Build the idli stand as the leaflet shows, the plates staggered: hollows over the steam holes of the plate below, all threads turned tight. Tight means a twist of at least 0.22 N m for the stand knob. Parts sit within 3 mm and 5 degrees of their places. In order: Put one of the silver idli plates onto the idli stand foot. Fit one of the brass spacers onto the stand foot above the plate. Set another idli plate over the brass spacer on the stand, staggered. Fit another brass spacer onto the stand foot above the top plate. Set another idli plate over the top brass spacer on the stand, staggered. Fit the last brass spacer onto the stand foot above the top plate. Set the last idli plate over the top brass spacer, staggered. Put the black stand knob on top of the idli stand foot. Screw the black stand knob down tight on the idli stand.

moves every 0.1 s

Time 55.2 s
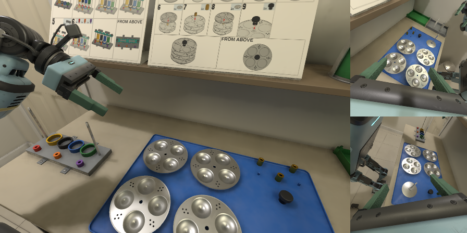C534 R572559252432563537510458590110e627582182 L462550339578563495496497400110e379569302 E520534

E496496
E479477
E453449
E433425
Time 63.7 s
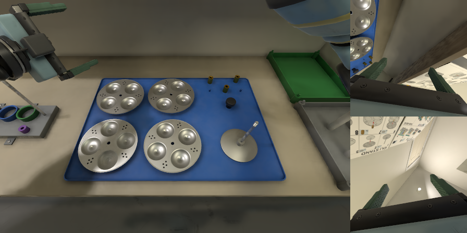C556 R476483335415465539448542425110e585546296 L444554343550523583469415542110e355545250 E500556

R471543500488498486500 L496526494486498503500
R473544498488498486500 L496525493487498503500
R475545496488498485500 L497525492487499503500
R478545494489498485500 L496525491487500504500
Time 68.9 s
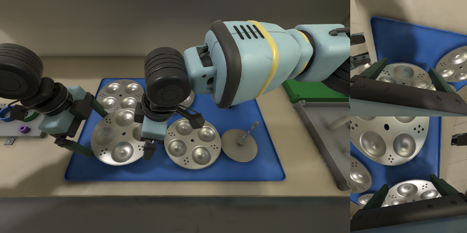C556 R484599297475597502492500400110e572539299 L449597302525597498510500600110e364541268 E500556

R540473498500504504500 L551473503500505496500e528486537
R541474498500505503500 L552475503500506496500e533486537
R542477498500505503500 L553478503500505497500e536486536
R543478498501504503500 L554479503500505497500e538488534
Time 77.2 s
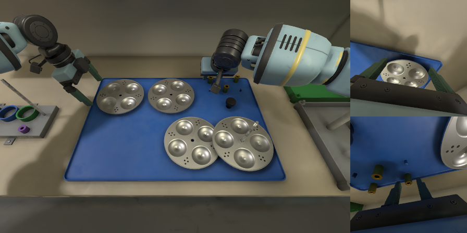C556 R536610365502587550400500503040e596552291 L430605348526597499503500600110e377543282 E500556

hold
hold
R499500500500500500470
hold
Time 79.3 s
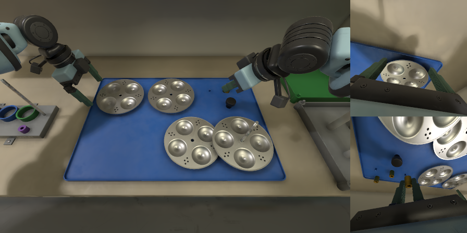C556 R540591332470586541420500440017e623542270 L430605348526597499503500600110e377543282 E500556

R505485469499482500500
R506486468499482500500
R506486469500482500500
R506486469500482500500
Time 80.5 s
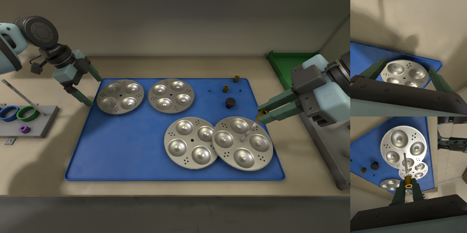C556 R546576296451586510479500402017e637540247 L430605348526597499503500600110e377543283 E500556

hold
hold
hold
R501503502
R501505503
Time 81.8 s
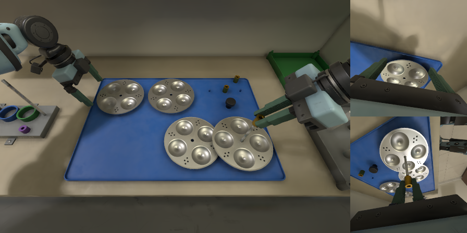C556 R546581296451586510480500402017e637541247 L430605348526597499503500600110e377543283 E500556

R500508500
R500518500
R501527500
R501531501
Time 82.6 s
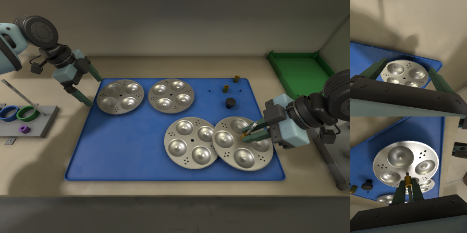C556 R546602296451587510480499402017e637548247 L430605348526597499503500600110e377543282 E500556

R501511500
R501508501501501500523
hold
R500501500500500500500
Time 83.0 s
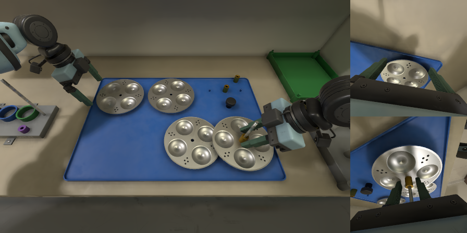C556 R547604296451586511479500402041e637548247 L430605348526597499503500600110e377543282 E500556

hold
hold
R500500500
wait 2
R498490500500500499540
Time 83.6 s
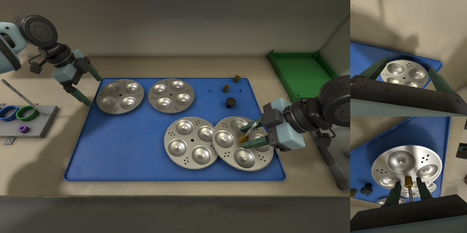C556 R546604296451586510480500402040e637548247 L430605348526597499503500600110e377543282 E500556

R493480502500500499540
R478480507500500497540
R463485513501500494540 L500500500
R455490517501500493536e463490556
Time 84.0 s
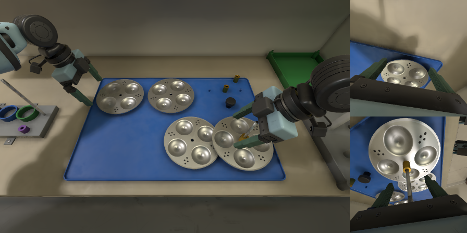C556 R537597299456589511480502402089e631546259 L430605348526597499503500600110e377543282 E500556

R453494519501500493500e458489554
R455499521501499494500e452492549
R456503522500499494500e450495543
R457505524500499495500e451497536
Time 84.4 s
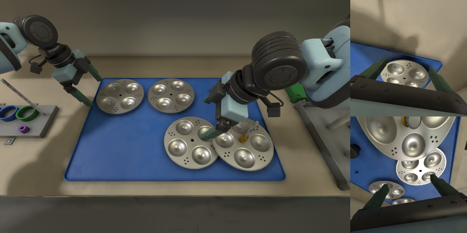C556 R518596309465593511481504402110e611542282 L430605348526597499503500600110e377543282 E500556

R457508526500498496500e452499530
R459509527500497496500
R459510528500497496500
R460512529499497497500
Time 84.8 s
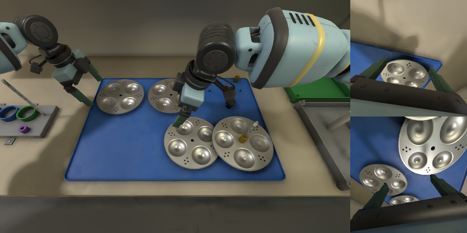C556 R499600322471595509485504401110e589543294 L430605348526597499503500600110e377543282 E500556

R461511530499496498500
R460510530499495498500
R461509530499495498500e447506506
R463507529499495499500e448505502
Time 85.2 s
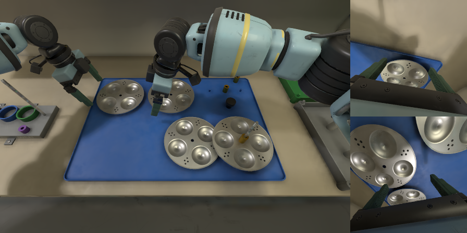C556 R482604335474596504492502400110e566546300 L430605348526597499503500600110e377543282 E500556

R466506528499495500500e447506499
R472504523499496500500
R480503516500497500500
R490501510
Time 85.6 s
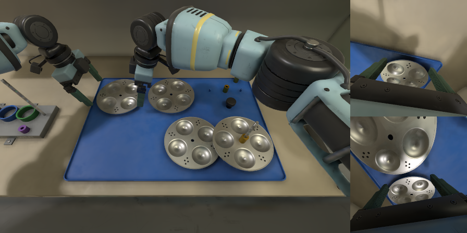C556 R470606345475597501498500400110e546548299 L430605348526597499503500600110e377543282 E500556

hold
R500500501500500500500
hold
R500500500
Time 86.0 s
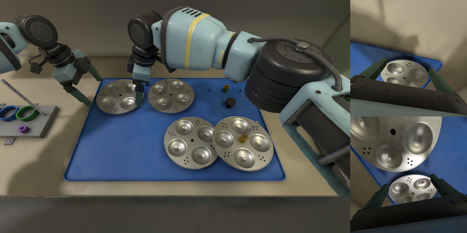C556 R469606346475597501499500400110e544548299 L430605348526597499503500600110e377543282 E500556

hold
R500506500 L502505500
R499512500 L505511501
R499515500 L504515501500500499500
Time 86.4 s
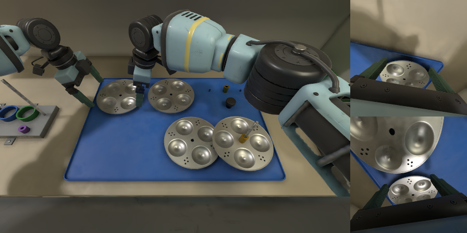C556 R469609346475597501499500400110e544550299 L431607348526597499503500600110e377544283 E500556

R500514501 L502514501
R498511500 L503510500
R495506500 L506506500
R494502500 L506502500
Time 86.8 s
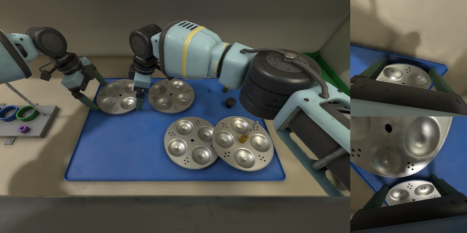C556 R468613347475597501499500400110e542553298 L433612348527596499503500600110e378546284 E500556

R494501500 L506501500
R493500499 L506500500
hold
hold
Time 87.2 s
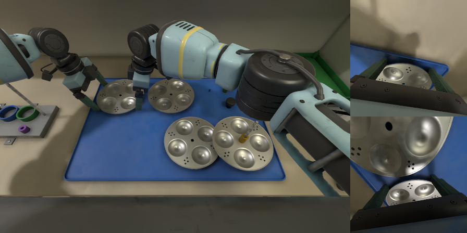C556 R468614347476597500499500400110e540553298 L433612349526597500503500600110e379546284 E500556

R498491496 L511491497
R505481493 L517481494
R516473488e535483508 L528472489e503486501
R525470481500501503500e548481508 L538470483500501498500e505484502
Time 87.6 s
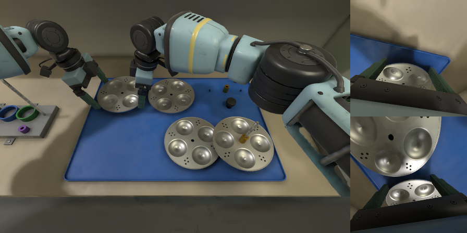C556 R473607344476597501499501400110e549549299 L438606346525597500503500600110e379543284 E500556

R532470478500501504500e554483504 L545471481500502497500e505486506
R534473477499501504500e553486500 L547474480e508488507
R535476476499501503500 L548476479500501497500e512488509
R536478475499501503500 L549478478500501497500
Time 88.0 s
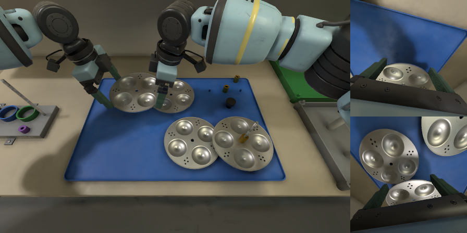C556 R489596335474597501497501400110e573542299 L454595337526597499505500600110e382537286 E500556

R537479475500501504500 L550479479500502497500
R538481475499501504500 L550481479500502496500
R539482475499501503500 L551482478e521488513
R539484475499501503500 L551483478e525486515
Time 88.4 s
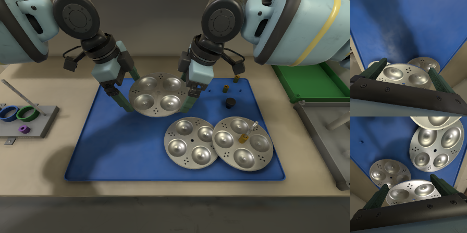C556 R508588324472596502495501400110e594539292 L473587327527596498507500600110e390533291 E500556

R539485475 L551484478501501497500e527489515
R540486475499501503500 L552485479501501496500
R540488475500501504500 L552487479500501496500e532489513
R540489475 L552489479
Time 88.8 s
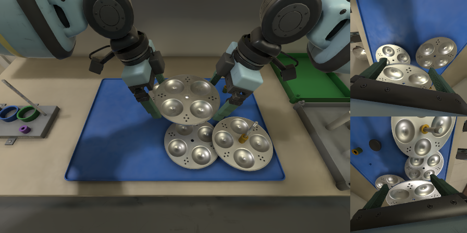C556 R527583314470595503493501400110e614538279 L493582317529596497509500600110e403528297 E500556

R540490475499500503500e538499464 L552489479501500497500
R541492476499500503500e538501459 L552491479501501496500
R542494475499500504500e535504455 L553493479
R541496476500500503500 L552494480
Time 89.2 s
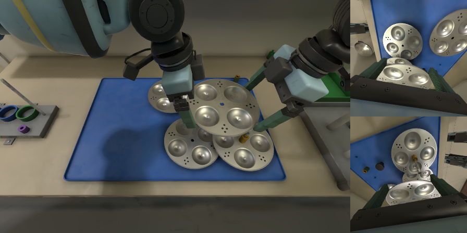C556 R547579303468595504491501400110e630538260 L513578306530595497511500599110e419524300 E500556

R537500478500500503500 L548498481500500497500e540496505
R531504481 L542502484500500496500e534498503
R522506486499500502500 L532505489e528501502
R513507490 L523506493e519502501
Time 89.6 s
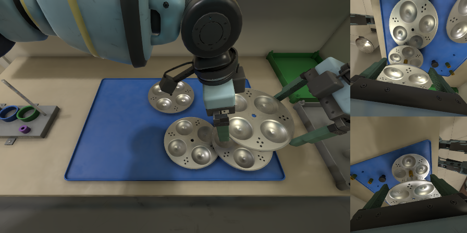C556 R563581296466594505490501400110e638541243 L528579299531595496512500599110e433523302 E500556

R504505494 L514504497
R498502497
L505498501501499498500
L505499501
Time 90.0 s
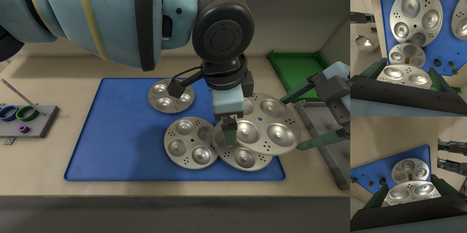C556 R565581294467594504490501401110e639541240 L530580298531595496512500599110e436523301 E500556

hold
L505500501
R495503498499500501500 L505502502500500497500
R495506497498501500500 L505506502499501497500
R495507497498501501500 L505507502
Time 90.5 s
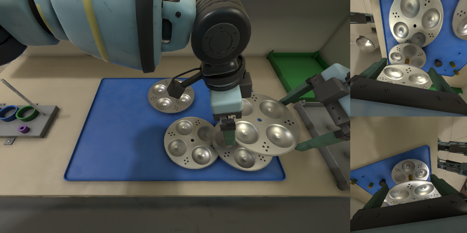C556 R565583294468595504488500401110e639542240 L530581298532595494514501599110e436525302 E500556

R495507498 L505506501500500498500
R495506498 L505505501
R495505498 L505505500
R495503499
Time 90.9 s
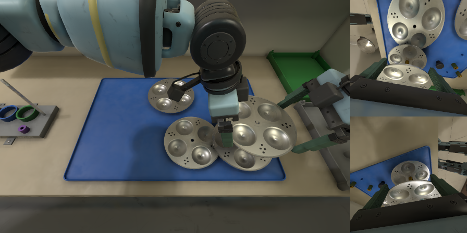C556 R565585294468595504487499401110e639542240 L531584298532595494515502599110e436527302 E500556

R495501499
hold
hold
R495510499 L505508500
R495520499 L505518500501499498500
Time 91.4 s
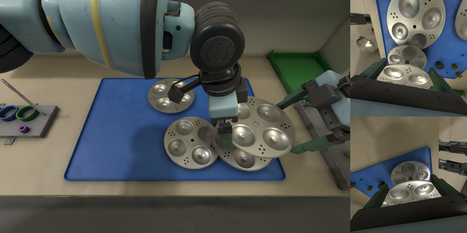C556 R565587294468595504488500401110e639543240 L531586298532595494514502599110e436528303 E500556

R495527499e500504500 L505527500e503511502
R495530499e501506499 L505530500
R495526499 L505525500
R495519499 L505517500
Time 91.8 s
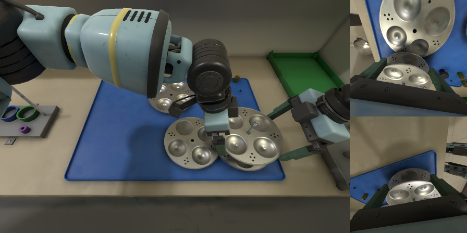C556 R565599294467594503488499401110e639546239 L531598298532594494514502599110e437534303 E500556

R495512499 L505510500
R496508499 L504507500
R497504499 L503504500
R499502499 L501501501
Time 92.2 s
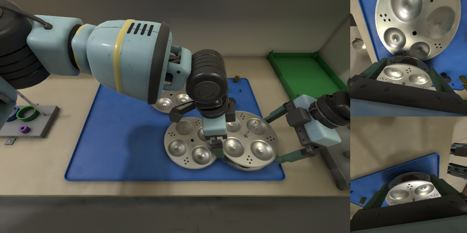C556 R565603294467594503488499401110e639547239 L531602298533594494514501599110e437536304 E500556

R502500498 L498500501
R506500498 L494500501
R509500499 L491500501
R509500499 L491500501
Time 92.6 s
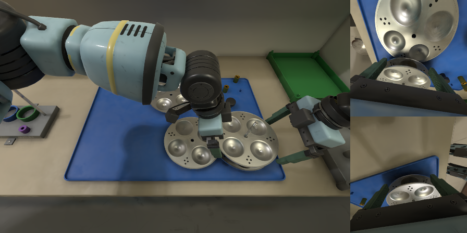C556 R567603293466594503489499401110e640547237 L528602299534594495514501599110e434536304 E500556

R505500500 L494500501
hold
hold
hold
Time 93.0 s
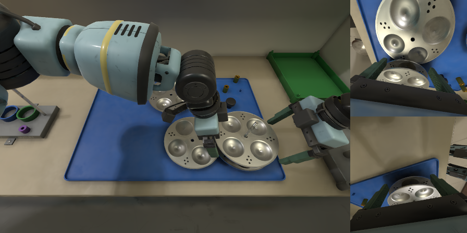C556 R568603293466594503489499401110e640547236 L527602299534594495513501599110e432536304 E500556

R502490500 L497490501
R502482503501501500460 L492482505
R497480517500507500460 L481487517500501501500e483493498
R490484532499512500460 L471498529500502502500e478500498
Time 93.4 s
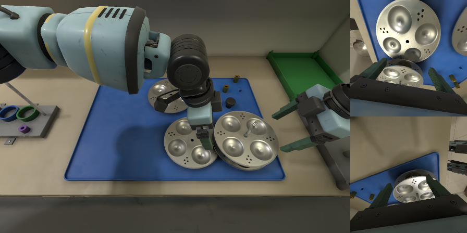C556 R568596298466594506481499402082e640545238 L521597304533594495514501599110e428533304 E500556

R484490541499515500460e488496535 L466504537500502502500e473504497
R481496544500516501465e485494536 L465506538501503501500
R481501544500516501500 L465507536501503501500
R481506542500517500500 L464508535500502502500
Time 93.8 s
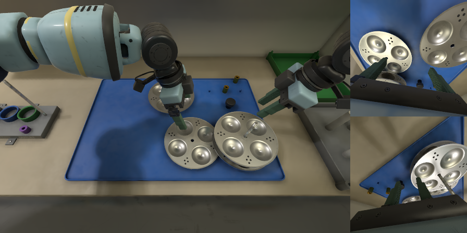C556 R561596318468594513458498409040e634545254 L507600321531595494518500598110e417537303 E500556

R481508542501517500500 L465507536500502502500
R482509543501517500500 L465507537501502502500
R483511542501516500500e477501530 L465507537501502502500
R484512541501516500500 L465506536501502502500
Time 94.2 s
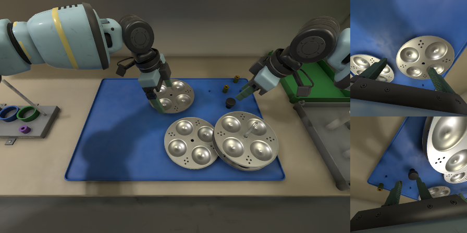C556 R553600336472594521437499422040e625546269 L491603338528596494522500598110e411541301 E500556

R486512540501516500500 L466506536501502502500
R488512537501515500500 L468506534501502502500e499504500
R492510529501512500500 L476505525500502501500e502502501
R496507519501508500500 L484502517
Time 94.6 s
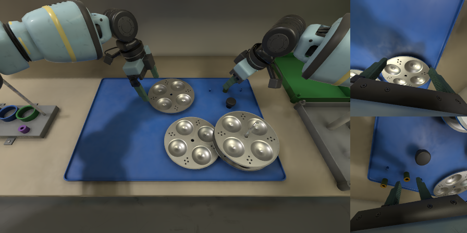C556 R549604351477594527422500437040e615548279 L480605351526596493525500597110e410543301 E500556

R498502509 L492501509501500501500
L498501502501500501500
hold
hold
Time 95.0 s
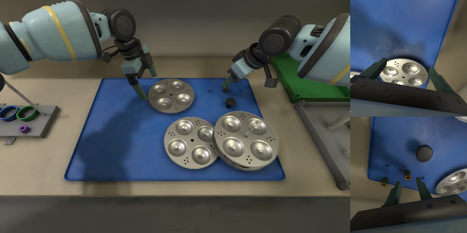C556 R548605352478593528422500438040e613548280 L478605353526596494525500597110e411543301 E500556

R500508501
R500516501
R500519500
R499515501
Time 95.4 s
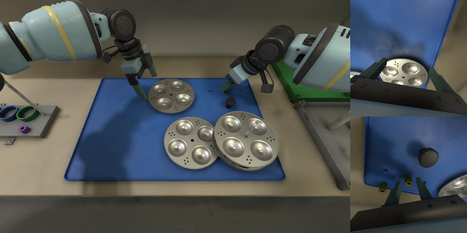C556 R548611352478593528422500438040e613551280 L478605353525597494525499597110e411543301 E500556

R499508500
hold
R500500500
R500500500500500500470
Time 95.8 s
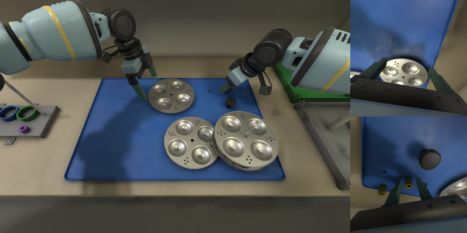C556 R548612353478593528422500438040e612552280 L478605353525597494525499597110e411543301 E500556

Re500495501
hold
hold
hold
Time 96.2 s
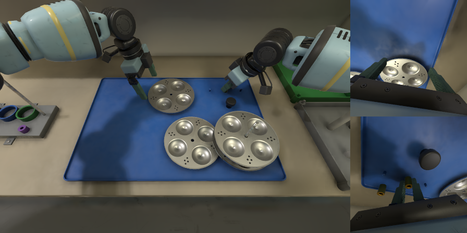C556 R548612352478593528422500438018e612550280 L478604352526597494525499597110e410543301 E500556

hold
R500491500
R500481498
R500475487500496500500
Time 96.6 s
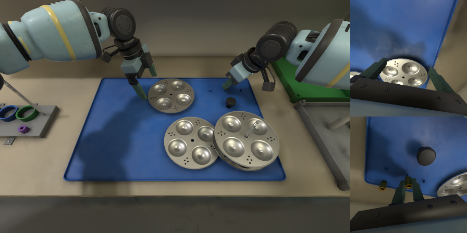C556 R548606351478593528422500437018e613549280 L478605352526597494525499597110e411543301 E500556

R500474474500491500500
R500474464500487500500
R499474458500484500500
R499475455500484500500e518489481
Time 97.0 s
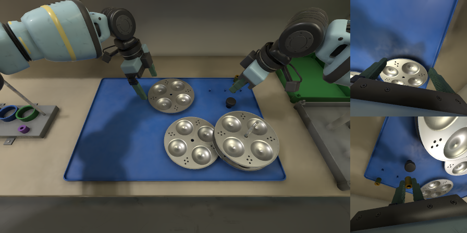C556 R547595335473593523436501423018e620545273 L478605352526596494525499597110e410543301 E500556

R499476455499484500500e517488481
R500475455499484500500
R500476455499484500500 L500501500
R499476455500483500500
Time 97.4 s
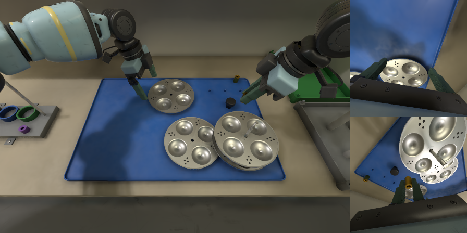C556 R547585315468593516457500410018e627541264 L478605353526596494525499597110e411543301 E500556

R499476455500483500500
R500476457499485500500
R500480462499487500500e509491486
R500492475499490500500
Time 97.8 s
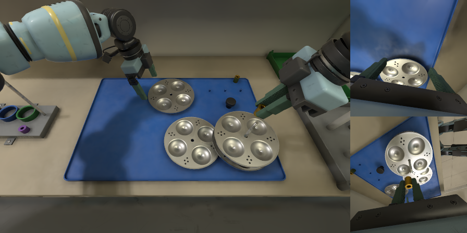C556 R546575298465593509477501403018e632537257 L478605353526597494525499597110e411543301 E500556

R500503488
R500505496500498500500
hold
R499500500
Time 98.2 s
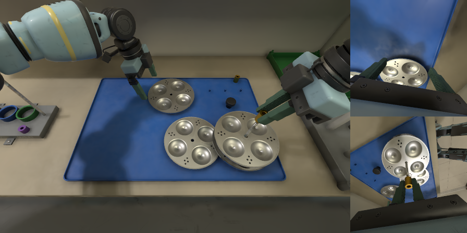C556 R546577296465594507480500402018e632538256 L478605353526597494525499597110e411543301 E500556

hold
R500500500
R501503500
R502506500
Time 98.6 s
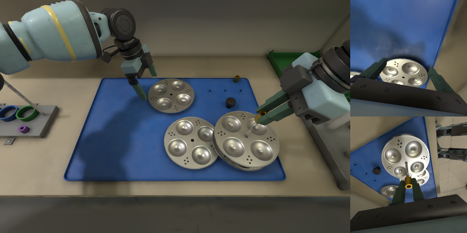C556 R546578296465594507480500402018e633538256 L478605353526597494525499597110e411543301 E500556

R502507500
R501506500
R500505500
R500505500
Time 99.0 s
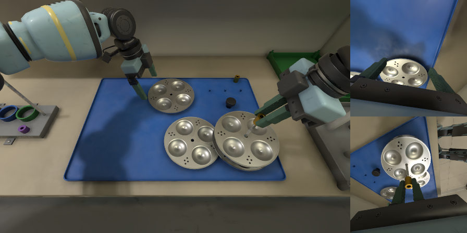C556 R547580296465593507480500402018e633539255 L478605353526597494525499597110e411543301 E500556

hold
R500501500
hold
hold
R500509500
